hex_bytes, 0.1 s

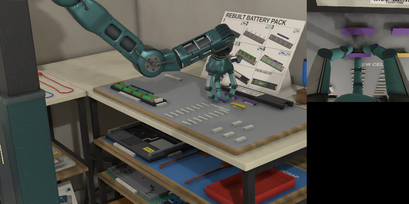R 202 563 1689, 0 100 1, 7 1 -100, 28, tips 0 -22 152, 19 11 152, -19 11 152. Base. Camera 594, -2 32 95, 100 6 0

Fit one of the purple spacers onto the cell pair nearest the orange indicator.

800800800800800800D258008208007E57F17FF81C7F37FF800800800
